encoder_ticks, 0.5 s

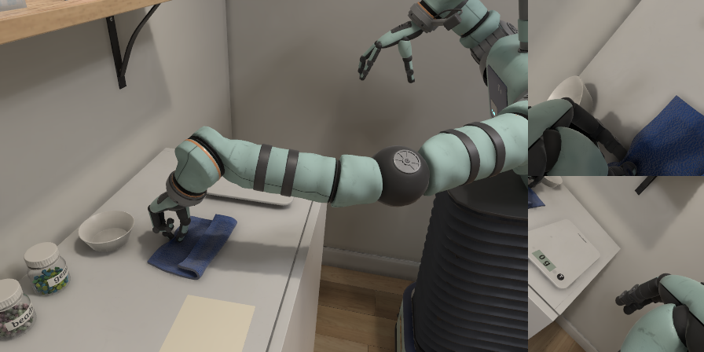R joints 144 34 -76 111 -125 114 -109, 396 80 1026, 0 0 -100, 100 0 0, 81, tips 13 -10 103, 18 89 104, 3 90 105. L joints 79 55 -29 38 87 -78 11, 733 451 811, -8 1 -100, -100 5 8, 0, tips 13 -32 102, 14 -47 103, 6 -37 59. Torso joints 116. Camera 425 957 1270, 23 -83 -50, -96 -26 0
3689,2430,1183,3311,621,3349,808,81,13,-10,103,18,89,104,3,90,105,2946,2672,1720,2484,3037,1162,2175,0,13,-32,102,14,-47,103,6,-37,59,116

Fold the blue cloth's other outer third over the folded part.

3688,2430,1182,3309,621,3349,806,81,13,-10,103,18,89,104,3,90,105,2942,2669,1721,2479,3035,1168,2168,0,13,-38,100,15,-41,101,6,-37,54,116
